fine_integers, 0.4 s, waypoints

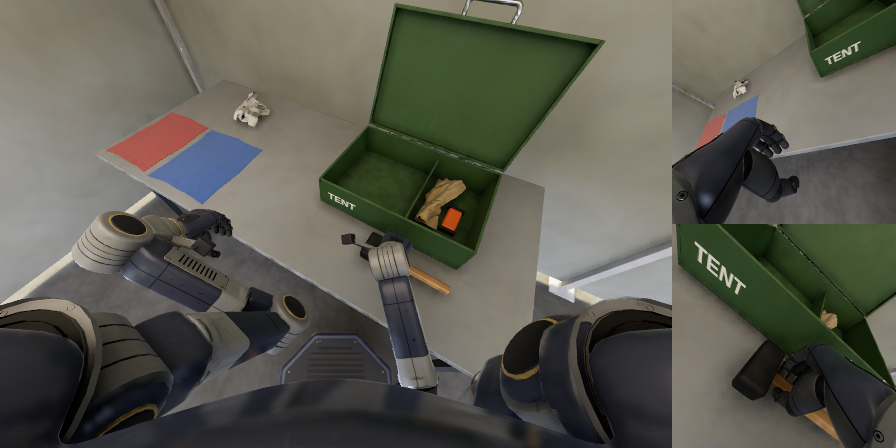R 387 -144 39, 2 -1 -100, 89 -46 2, 16, tips 17 36 123, 21 67 125, 4 66 125, -12 65 121, -28 63 110. L 364 283 159, 0 0 -100, -99 15 0, 43, tips 15 -18 124, 21 -76 125, 4 -76 125, -13 -77 121, -28 -79 110. Base. Head 0 57. Camera 102 0 648, 54 0 -84, 0 -100 0
38741,-14415,3861,26723,16160,240,1569,1710,3561,12347,2103,6668,12540,401,6592,12511,-1207,6496,12104,-2785,6331,10951,36375,28300,15949,-20506,23800,17,4319,1451,-1785,12425,2079,-7589,12542,386,-7620,12519,-1268,-7666,12137,-2771,-7886,10956,0,0,0,0,9959

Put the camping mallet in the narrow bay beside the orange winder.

38547,-14393,6526,26611,16343,126,113,1810,6661,10847,2013,4691,11919,441,5664,12183,-1169,6082,11948,-2782,6326,10952,36417,28220,15939,-20473,23787,-29,4331,1471,-1933,12426,2076,-7540,12539,389,-7607,12515,-1265,-7661,12137,-2747,-7832,10954,-9,-6,-8,30,9943
